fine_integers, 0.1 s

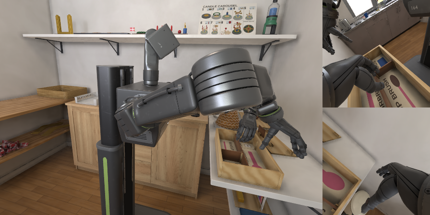R 531 -95 164, 0 0 -100, 100 0 0, 81, tips 13 -10 103, 18 89 104, 3 90 105, -11 90 102, -24 88 86. L 452 106 104, -24 5 -97, 7 100 3, 26, tips 13 -20 105, 18 -59 105, 3 -59 106, -11 -59 102, -23 -60 91. Base. Camera 268 -648 422, -24 93 -27, 97 26 4
53051,-9522,16441,-22207,-22207,30,8060,1254,-1036,10329,1775,8899,10427,331,8962,10528,-1055,8990,10218,-2366,8784,8576,45195,10617,10416,-988,-28904,-599,2592,1270,-2012,10478,1768,-5861,10518,302,-5867,10562,-1081,-5872,10203,-2344,-6011,9126,0,0,0

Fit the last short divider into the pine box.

53051,-9494,16454,-22215,-22211,59,8060,1252,-1034,10329,1776,8898,10428,330,8961,10529,-1056,8989,10218,-2367,8783,8577,49358,17144,10728,3665,-29744,-1943,2620,1284,-1988,10478,1766,-5872,10516,304,-5879,10559,-1078,-5883,10200,-2340,-6032,9127,-8,-16,1
